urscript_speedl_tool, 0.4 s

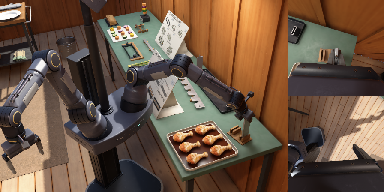R -518 850 781, 0 100 0, -68 0 -73, 110. L 475 1098 1215, 46 84 28, 51 0 -86, 8. Base. Camera 1247, -5 59 80, 100 8 0

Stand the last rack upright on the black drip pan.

speedl(in_tool([0.000, 0.001, 0.000, 0.00, 0.00, 0.00]), a=5) # right
rq_move(0) # right
speedl(in_tool([0.100, -0.123, -0.036, -0.07, 0.01, 0.11]), a=5) # left
rq_move(254) # left
set_base([0.000, 0.000, 0.000])
